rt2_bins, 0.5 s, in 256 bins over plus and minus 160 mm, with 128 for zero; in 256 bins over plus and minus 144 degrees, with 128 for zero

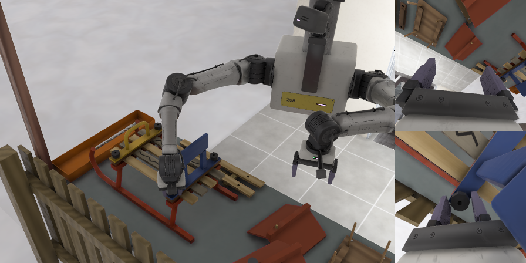R 586 -407 205, -25 -11 -96, -40 92 0, 44. L 599 63 436, 0 0 -100, 0 -100 0, 94. Base. Camera 1547 32 1298, -74 -26 -62, -32 95 -2

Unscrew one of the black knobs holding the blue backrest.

0 127 124 128 128 128 78 135 128 128 128 128 128 128 0 128 128 128
